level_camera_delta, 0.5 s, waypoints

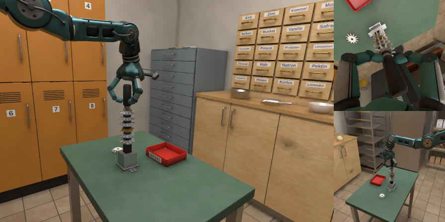R -137 148 704, -8 96 -28, -27 -29 -92, 29, tips 0 -24 136, 19 11 135, -19 11 135. Base. Camera 391, 1 23 97, 100 -4 0

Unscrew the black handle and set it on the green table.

R499500500499507499480t500520487i476486480m524486479 B500500500
